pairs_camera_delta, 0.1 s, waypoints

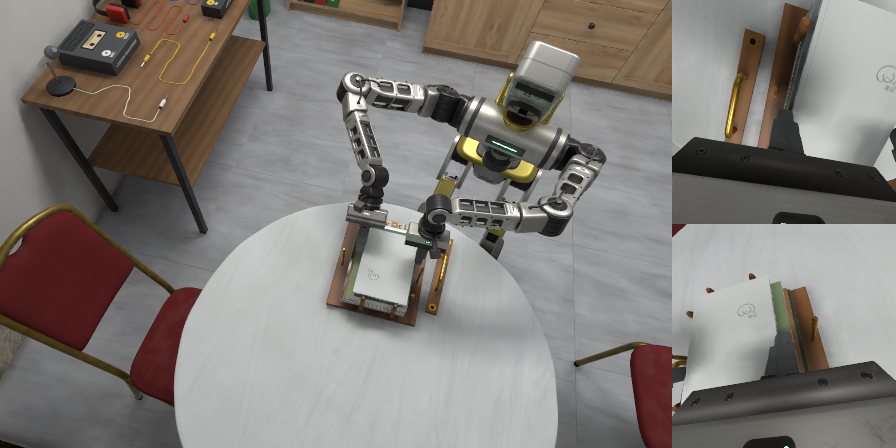R 70 69 1324, -18 96 22, -97 -21 14, 0. L 236 101 1316, -10 66 74, -97 -23 7, 0. Base. Camera 1269, 4 -51 -86

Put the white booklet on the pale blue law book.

R: position x=+6 y=+13 z=+6 rotation rx=-0.2 ry=+0.2 rz=-1.2 | L: position x=-4 y=+8 z=+9 rotation rx=+0.1 ry=-0.9 rz=+0.8 | base forward=+0 left=+0 turn_left=+0.0
